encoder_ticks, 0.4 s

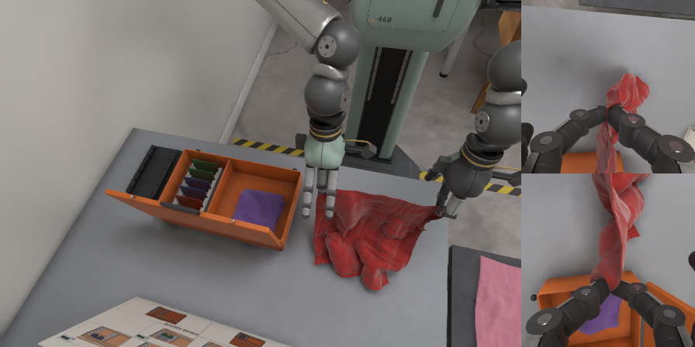R joints 123 23 -118 92 -67 23 157, 603 -115 229, 15 7 -99, 99 3 15, 0, tips 0 -7 146, 23 77 145, 0 8 148, -23 89 140. L joints 126 23 -122 92 -64 27 -21, 602 125 229, 12 -7 -99, 99 1 12, 0, tips 0 8 145, 23 -78 145, 0 -7 147, -23 -78 145. Torso joints 671. Base. Camera 1020 -73 896, -51 -23 -83, -29 95 -9
3448,2312,711,3098,1281,2308,3835,0,0,-7,146,23,77,145,0,8,148,-23,89,140,3479,2304,655,3096,1317,2352,1810,0,0,8,145,23,-78,145,0,-7,147,-23,-78,145,671,0,0,2048

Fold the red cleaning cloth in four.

3431,2341,715,3181,1293,2275,3885,0,0,7,140,23,77,145,0,-13,138,-23,89,140,3460,2336,664,3174,1325,2321,1848,0,0,-3,140,23,-78,145,0,11,138,-23,-78,145,670,0,0,2048
